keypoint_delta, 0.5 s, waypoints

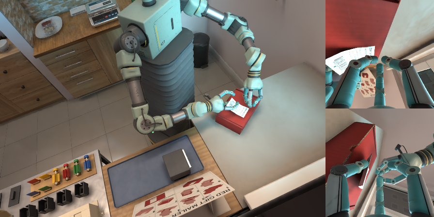R 254 889 624, 90 26 35, 36 -90 -25, 49, tips 0 -38 146, 25 15 146, -26 15 147. L 344 897 591, -6 81 -59, 100 5 -4, 10, tips 0 13 147, 12 -7 146, -11 -6 147. Base. Camera 1802, -13 82 56, 99 16 0

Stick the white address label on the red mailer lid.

R500504501501495498498504501t500508501i500500500m500500500 L489510485502500500493499501t500500500i500500500m500500500 B500500500
